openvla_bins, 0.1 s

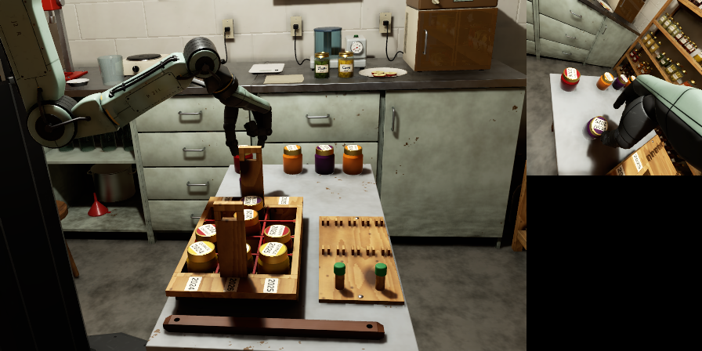R -37 -75 1208, 4 92 38, 78 -27 57, 37, tips 20 17 148, 19 95 150, 8 52 89, -13 49 79. Base. Camera 531, -5 -92 -38

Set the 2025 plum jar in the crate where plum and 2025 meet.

128 134 131 128 128 128 81 128 128 128 128 128 128 128 128 128 128 128 128 128 128 128
